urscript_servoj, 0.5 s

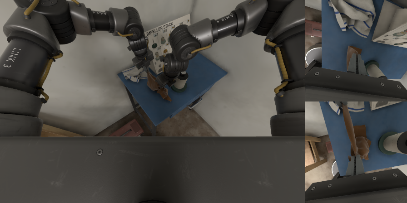R joints 105 12 -114 117 -60 -10 -24, 475 -59 961, 21 15 -97, 59 -81 0, 3. L joints 100 7 -112 81 -60 7 22, 601 37 958, 14 -15 -98, 57 -79 20, 3. Torso joints 764. Base. Head 0 62. Camera 115 0 1441, 47 0 -88, 0 -100 0
servoj([1.8291, 0.2132, -1.9811, 2.0409, -1.0452, -0.1675, -0.4156]) # right
rq_move(249) # right
servoj([1.7454, 0.1144, -1.9592, 1.4079, -1.0511, 0.1257, 0.3884]) # left
rq_move(249) # left
set_torso([0.764])
set_base([0.000, 0.000, 0.0000])
set_head([-0.0009, 1.0808])

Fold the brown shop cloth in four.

servoj([1.6800, 0.1087, -2.0370, 1.9779, -1.0156, -0.3149, -0.3924]) # right
rq_move(247) # right
servoj([1.6460, 0.1232, -2.0268, 1.3782, -1.0530, 0.1243, 0.3369]) # left
rq_move(247) # left
set_base([0.000, 0.000, -0.0004])
